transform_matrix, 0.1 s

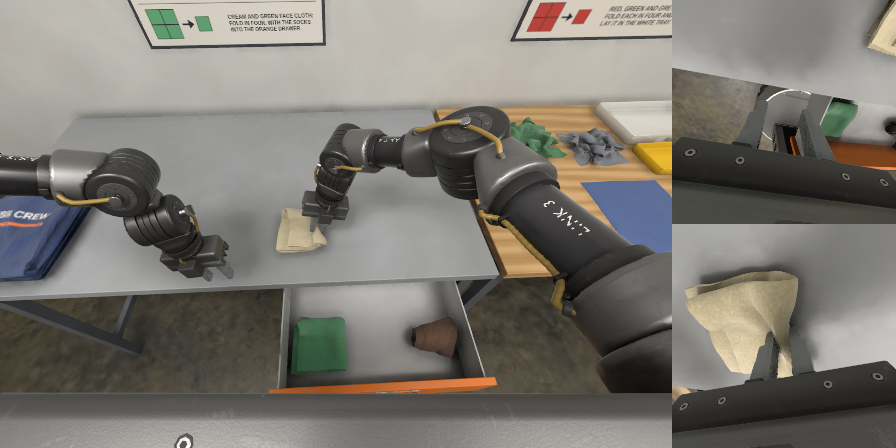R 570 53 844, -2 26 -96, 7 -96 -26, 15. L 402 265 902, 0 -14 -99, 5 -99 14, 39. Base. Head 0 54. Camera 122 0 1486, 58 0 -81, 0 -100 0
right matrix: 0.998 0.066 -0.017 0.570 0.068 -0.962 0.264 0.053 0.001 -0.264 -0.964 0.844; gripper: 0.015
left matrix: 0.999 0.053 0.004 0.402 0.053 -0.989 -0.141 0.265 -0.004 0.141 -0.990 0.902; gripper: 0.039
base: 0.000 0.000 0.000
head: 0.001 0.950

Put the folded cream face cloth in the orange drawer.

right matrix: 0.998 0.056 -0.018 0.570 0.059 -0.948 0.313 0.059 0.000 -0.313 -0.950 0.865; gripper: 0.008
left matrix: 0.999 0.053 0.003 0.402 0.052 -0.989 -0.141 0.265 -0.004 0.141 -0.990 0.901
head: 0.002 0.949
